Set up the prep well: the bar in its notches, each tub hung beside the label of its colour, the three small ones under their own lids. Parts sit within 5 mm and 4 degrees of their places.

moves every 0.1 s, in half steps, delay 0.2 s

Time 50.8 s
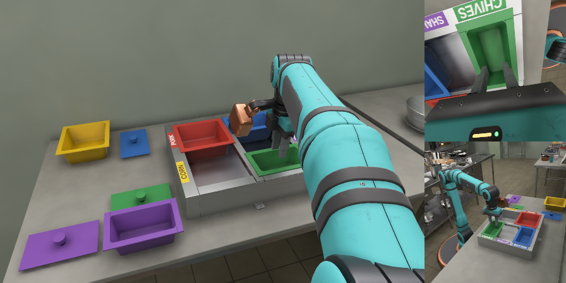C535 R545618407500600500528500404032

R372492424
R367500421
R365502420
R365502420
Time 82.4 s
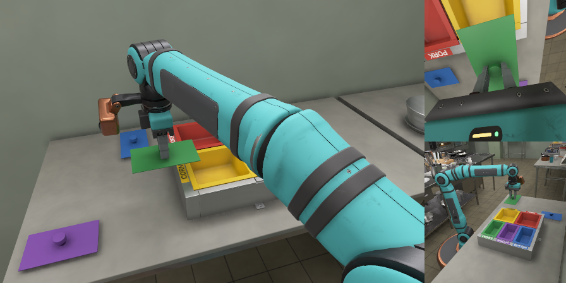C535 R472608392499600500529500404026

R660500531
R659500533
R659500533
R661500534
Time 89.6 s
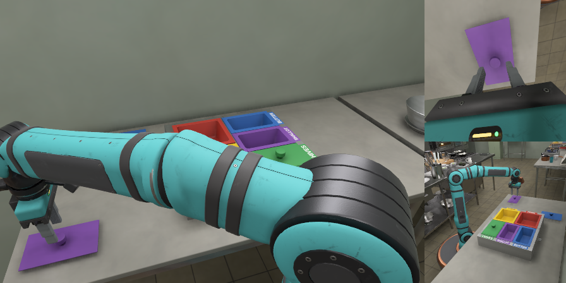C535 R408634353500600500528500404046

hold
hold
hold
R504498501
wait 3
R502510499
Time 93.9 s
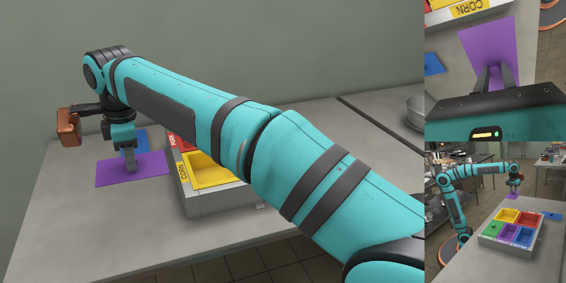C535 R454607382499600499528500404026

R640500585
R640500585
R640500585
R640500585
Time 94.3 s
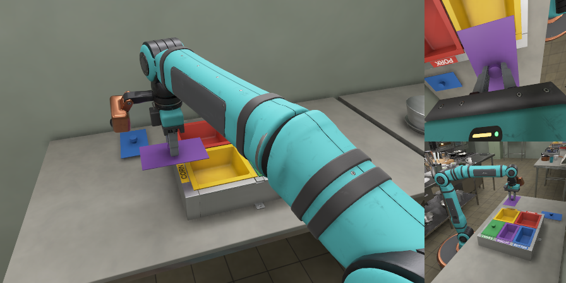C535 R477608396499600499528500404026

R640500585
R640500585
R640498585
R640498585
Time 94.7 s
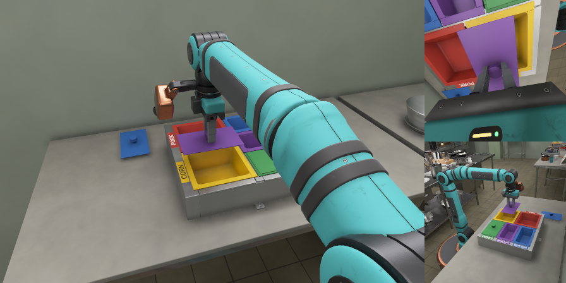C535 R500608410499600500528500404026

R639502582
R628508577
R612516566
R580526548
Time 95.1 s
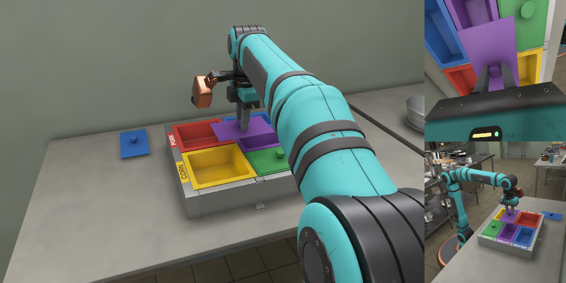C535 R523607425499600500528500404026

R550534529
R525534514
R509526505
R502518501
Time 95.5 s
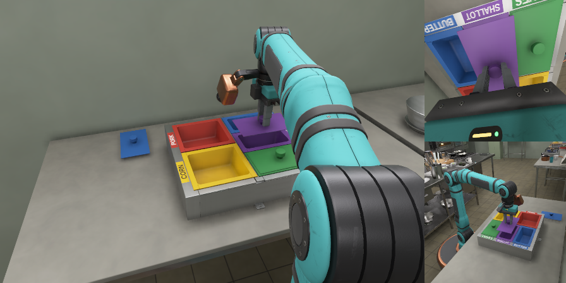C535 R538611434500600500528500404026

R500510500
R501506498
hold
hold
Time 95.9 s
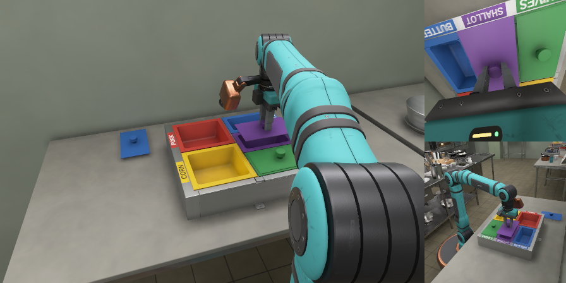C535 R540616435500600500528500404026

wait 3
R497496497
R495496496
hold
hold
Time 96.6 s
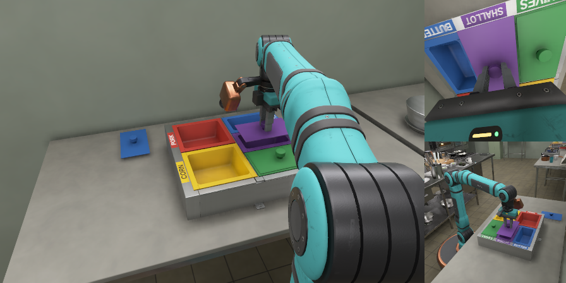C535 R540616435500600500528500404026

hold
R499510498
R499522496
R497530495
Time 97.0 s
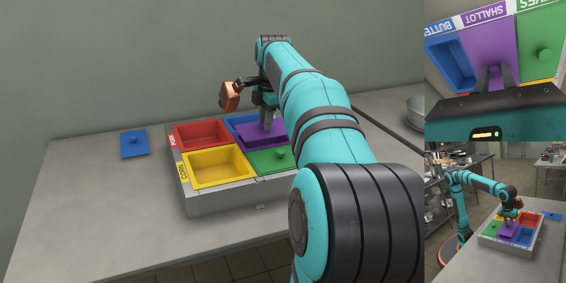C535 R540616435500600500528500404026

R497530497
R499526498
R499520498
R501512498
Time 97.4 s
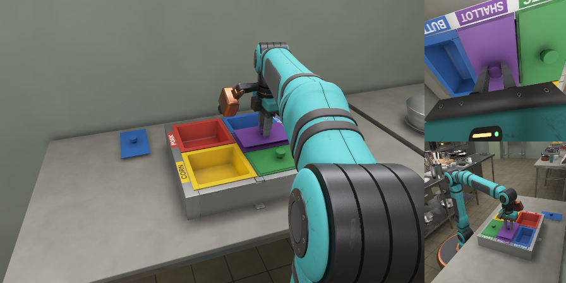C535 R539621435500600500528500404026

R499506498
hold
R499500498
hold
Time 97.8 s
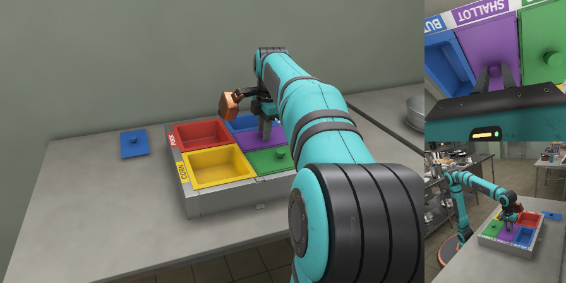C535 R539624435500600500528500404026

hold
R501500498500500500520
hold
hold
hold
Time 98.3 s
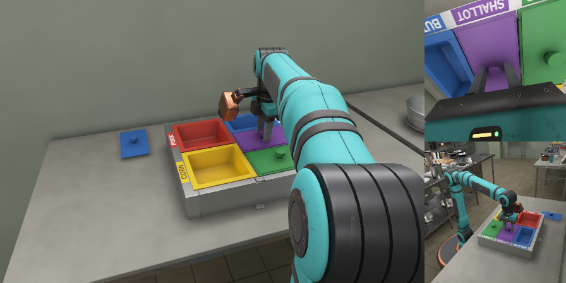C535 R539624435500600500528500404046

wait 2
R499482498
R492466498
R476442503
R452432509
R416442517
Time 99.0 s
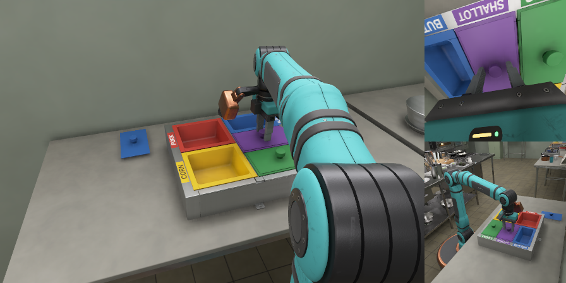C535 R539622435500600500528500404046

R382460524
R358480529
R345492531
R341500530
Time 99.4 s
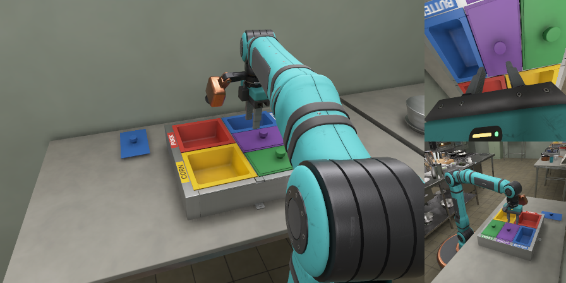C535 R527613437500600500528500404046

R340502532
R340502532
R340502532
R340502532
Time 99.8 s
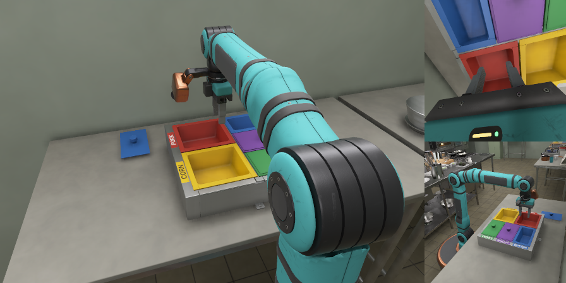C535 R501612443501600500528500404046

R340502531
R340502532
R340502532
R340504532
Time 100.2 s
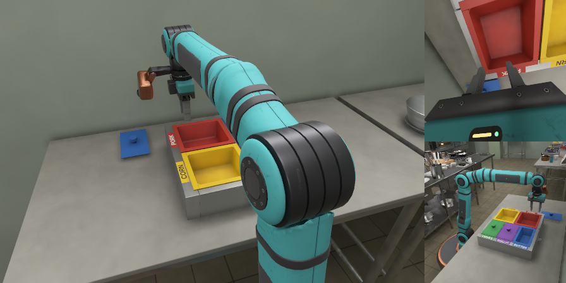C535 R474612449501600500528500404046

R342508532
R351520531
R369538528
R402564521
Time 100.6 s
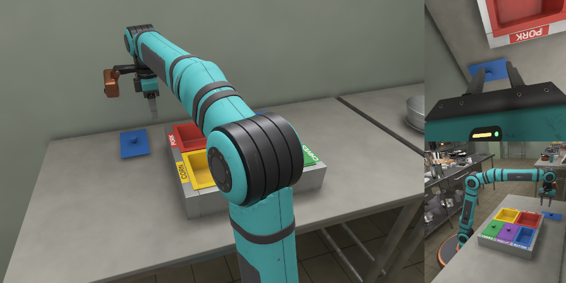C535 R447613454501600500528500404046

R438582513
R471580506
R491568502
R500548500
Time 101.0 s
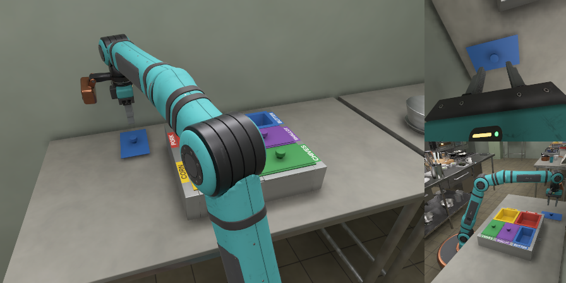C535 R428623458501600500528500404046

R501532498
R502518499
R502510499
R502504499
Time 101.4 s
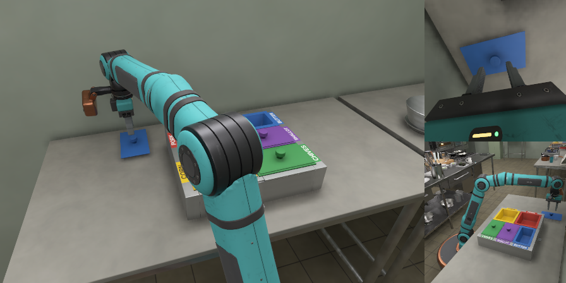C535 R427632459501600500528500404046

hold
hold
hold
hold
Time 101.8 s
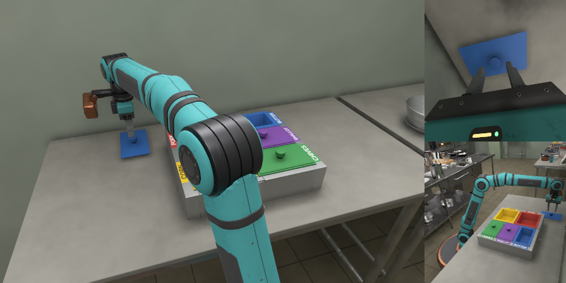C535 R427634459500600500528500404046

hold
R504496501
R506496502
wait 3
R502510499
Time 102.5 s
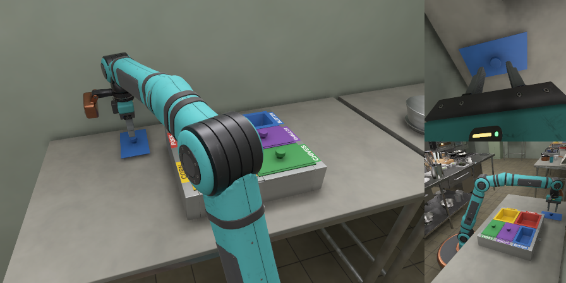C535 R427634459500600500528500404046

R504524499
R504538499
R504540499
R504534499
R504524499
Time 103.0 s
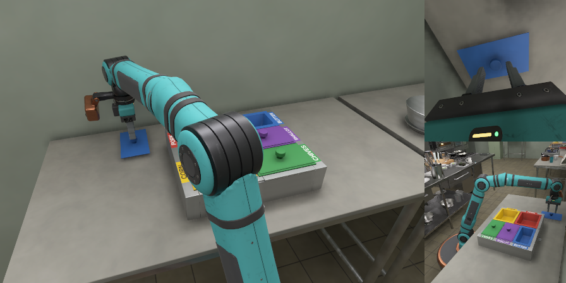C535 R427638459500600500528500404046

R502516499
R502510499
hold
hold
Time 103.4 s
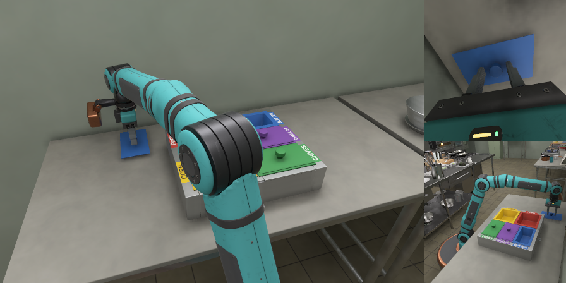C535 R427643459500600500528500404046

hold
R502496499499500502460
R502496499499500502460
R502496499500500500460
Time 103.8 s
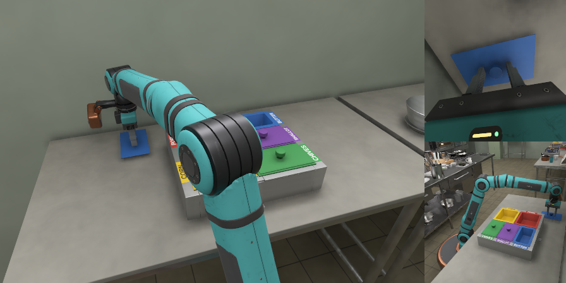C535 R427644459500600500528500404046

R502498499500500500473
hold
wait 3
R502482499
R502464499
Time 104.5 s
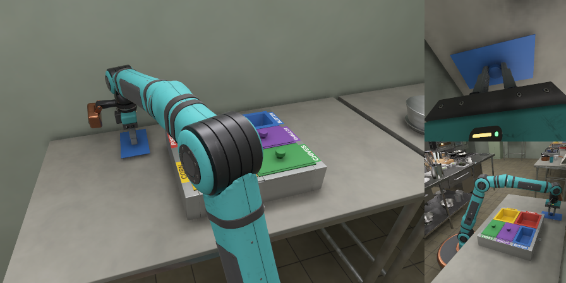C535 R427644459500600500528500404026

R502430499
R502400499
R502372499
R507358498500502500500
